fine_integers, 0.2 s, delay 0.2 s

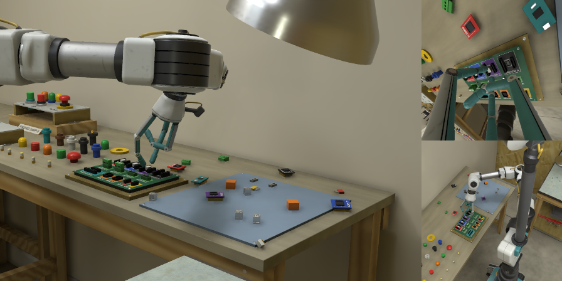R 489 -183 40, -3 40 -92, -83 -53 -20, 40, tips 0 -18 199, -38 -22 123, -15 9 200. Base. Camera -449 -1243 418, 72 66 -22, 67 -74 2
48909,-18282,4004,-24567,12898,3086,4018,0,-1804,19943,-3815,-2218,12279,-1497,867,19959,0,0,0

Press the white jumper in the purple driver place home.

48378,-18496,4461,-29884,10069,788,4068,0,-1812,19945,-3770,-2215,12314,-1554,844,19981,-10,9,-1
